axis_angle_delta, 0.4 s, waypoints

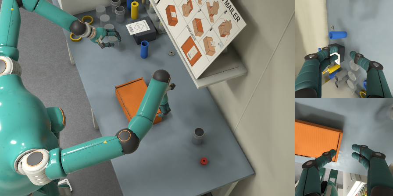R 590 -108 168, 0 -1 -100, 26 -97 1, 39, tips 0 -28 145, 12 28 147, -12 28 147. L 570 337 158, 72 -6 -69, -69 4 -72, 29, tips 0 23 145, 12 -23 146, -12 -23 147. Base. Camera 117 -855 1662, 26 46 -85, 90 -43 4

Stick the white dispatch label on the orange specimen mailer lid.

right position: 0.0 0.0 -0.1; rotation: 0.10 0.91 0.40 0.1; gripper: 4.0; thumb: 0.0 0.0 0.0; index: 0.0 0.0 0.0; middle: 0.0 0.0 0.0
left position: 7.8 10.4 -2.6; rotation: -0.02 -0.36 0.93 6.3; gripper: 2.9; thumb: 0.0 0.0 0.0; index: 0.0 -0.1 0.0; middle: 0.0 0.0 -0.1
base: 0.0 0.0 0.0
